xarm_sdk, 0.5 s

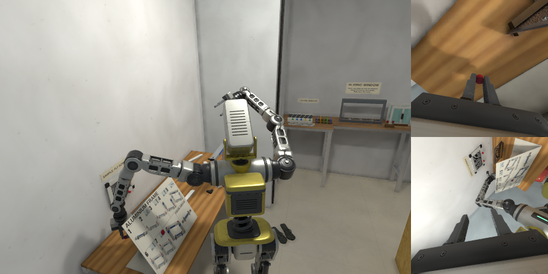R 423 64 633, -47 81 -34, -28 -51 -82, 50. L 52 638 64, 0 0 -100, 27 -96 0, 17. Base. Camera -997 162 1061, 92 0 -39, -3 -100 -6
right.set_servo_cartesian([423.2, 64.2, 632.5, -112.8, 27.6, 19.0])
right.set_gripper_position(388)
left.set_servo_cartesian([51.8, 637.8, 64.3, -179.8, -0.1, 15.7])
left.set_gripper_position(132)
base.move(0.0, 0.0, 0.0)

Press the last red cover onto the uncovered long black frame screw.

right.set_servo_cartesian([423.3, 64.0, 632.5, -112.7, 27.7, 19.0])
left.set_servo_cartesian([68.1, 636.2, 136.9, -179.9, 0.0, 0.7])
left.set_gripper_position(3)
